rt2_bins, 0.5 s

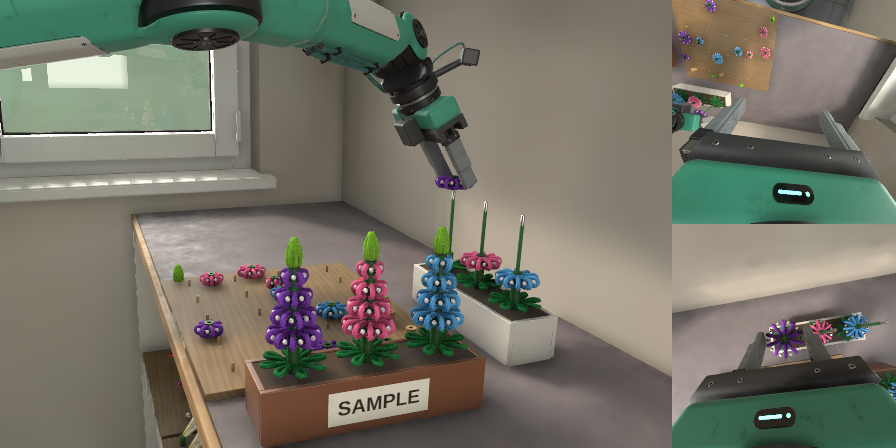R 835 -230 205, 50 -6 -86, -3 -100 5, 55. L 626 62 431, 0 0 -100, 0 100 0, 110. Base. Camera 315 -996 358, 38 89 -25, 92 -39 2

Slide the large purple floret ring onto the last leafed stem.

0 129 128 80 128 128 128 150 128 128 128 128 128 128 0 128 128 128
